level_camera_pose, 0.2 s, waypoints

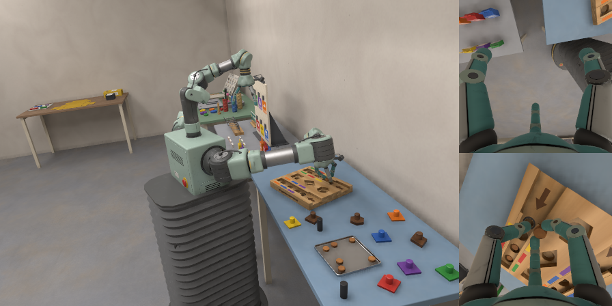R 400 752 1448, 31 94 16, -83 35 -43, 23, tips 0 -17 145, 18 9 146, -18 9 146. L 56 433 1855, 0 100 0, 49 0 -87, 142, tips 0 82 147, 71 -41 147, -71 -41 147. Base. Camera 1648, -4 37 93, 99 11 0
R600688612531594516417535457023t500500500i500500500m500500500 L514608714500600500549500413142t500500500i500500500m500500500 B500500500

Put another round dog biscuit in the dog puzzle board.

R600688626532593517418536456008i496499499m505499498
